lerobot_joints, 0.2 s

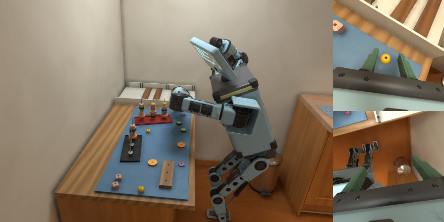R joints 88 119 -9 134 -37 115 -142, 157 -396 1195, 0 0 -100, 1 -100 0, 110. L joints 121 -9 -105 92 -117 37 48, 416 -264 948, 23 -67 -71, -94 -33 1, 47. Torso joints 418. Base. Camera 338 1461 1761, 8 -89 -45, -99 -10 2
{"right_j1.pos": 88.0, "right_j2.pos": 118.7, "right_j3.pos": -8.9, "right_j4.pos": 134.1, "right_j5.pos": -36.6, "right_j6.pos": 115.5, "right_j7.pos": -142.3, "right_grip.pos": 100, "left_j1.pos": 121.5, "left_j2.pos": -8.9, "left_j3.pos": -105.0, "left_j4.pos": 91.5, "left_j5.pos": -117.4, "left_j6.pos": 37.2, "left_j7.pos": 48.5, "left_grip.pos": 43, "t1.pos": 418.1, "forward.pos": 0.0, "left.pos": 0.0, "turn_left.pos": 0.0}

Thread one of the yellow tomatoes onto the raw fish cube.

{"right_j1.pos": 88.0, "right_j2.pos": 118.7, "right_j3.pos": -8.9, "right_j4.pos": 134.0, "right_j5.pos": -36.6, "right_j6.pos": 115.5, "right_j7.pos": -142.3, "right_grip.pos": 100, "left_j1.pos": 119.3, "left_j2.pos": -9.2, "left_j3.pos": -106.1, "left_j4.pos": 90.1, "left_j5.pos": -119.3, "left_j6.pos": 36.4, "left_j7.pos": 48.4, "left_grip.pos": 43, "t1.pos": 418.0, "forward.pos": -0.1, "left.pos": 0.0, "turn_left.pos": 0.0}
